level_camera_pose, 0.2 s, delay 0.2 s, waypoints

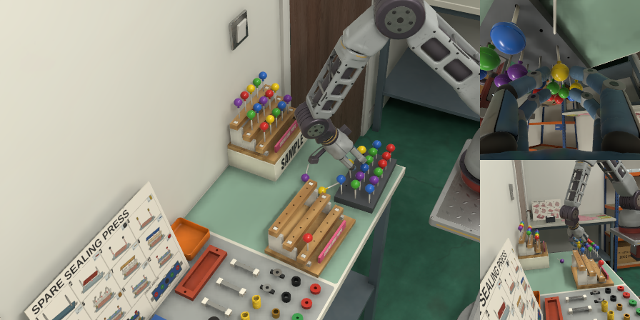R 247 1256 1340, 51 82 26, -44 -1 90, 25, tips 19 -20 147, 18 21 146, -18 21 146, -18 -22 146. Base. Camera 1350, -4 68 73, 100 7 0
R562814585551582526456499590025t500500500i500500500m500500500r500500500 B500500500

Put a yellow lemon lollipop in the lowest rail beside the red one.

R562814585551582526455500589025i500500501m500492500r500506500
